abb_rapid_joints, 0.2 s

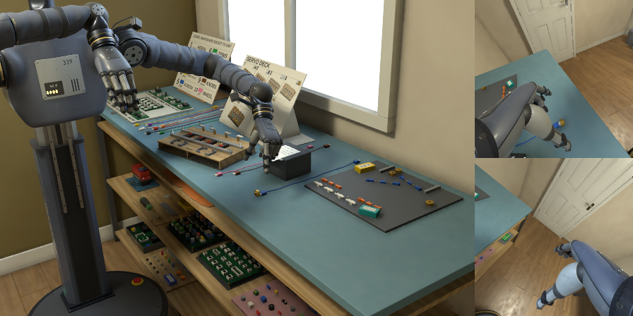R joints 113 8 -86 108 78 -96 99, 434 73 1168, 0 0 -100, 100 0 0, 96, tips 15 -12 123, 21 106 124, 4 106 125, -13 107 122, -28 104 102. L joints -20 69 13 100 91 -48 0, 458 437 907, -2 -38 -93, -100 5 0, 72, tips 15 12 123, 15 -106 124, 6 -43 74, -10 -40 66, -21 -39 60. Torso joints 726. Base. Camera 1656 -339 1544, -79 47 -40, 53 85 -5
T_ROB_R: MoveAbsJ [113.2,7.8,-85.8,108.3,77.6,-96.3,99.3], vmax, fine, tool0;
T_ROB_R: g_MoveTo 96.0;
T_ROB_R: Set_thumb [14.9,-12.1,123.1];
T_ROB_R: Set_index [21.1,105.6,124.2];
T_ROB_R: Set_middle [3.9,106.3,125.3];
T_ROB_R: Set_ring [-12.6,106.7,121.6];
T_ROB_R: Set_little [-28.2,104.4,102.2];
T_ROB_L: MoveAbsJ [-20.2,68.7,13.4,99.9,91.2,-48.4,-0.2], vmax, fine, tool0;
T_ROB_L: g_MoveTo 71.7;
T_ROB_L: Set_thumb [14.8,12.3,123.0];
T_ROB_L: Set_index [14.9,-105.5,123.7];
T_ROB_L: Set_middle [6.5,-43.1,74.1];
T_ROB_L: Set_ring [-9.9,-39.8,66.2];
T_ROB_L: Set_little [-20.9,-38.6,59.7];
Set_torso [726.3];
Set_base [0.0,0.0,0.0];

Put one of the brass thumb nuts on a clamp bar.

T_ROB_R: MoveAbsJ [113.2,7.8,-85.8,108.4,77.7,-96.4,99.4], vmax, fine, tool0;
T_ROB_L: MoveAbsJ [-19.8,68.5,12.8,99.6,91.2,-48.2,-0.6], vmax, fine, tool0;
T_ROB_L: g_MoveTo 63.5;
T_ROB_L: Set_thumb [14.8,3.3,124.9];
T_ROB_L: Set_index [14.9,-96.5,125.7];
T_ROB_L: Set_middle [6.5,-43.1,74.0];
T_ROB_L: Set_ring [-10.0,-39.6,66.2];
T_ROB_L: Set_little [-20.6,-38.5,59.7];
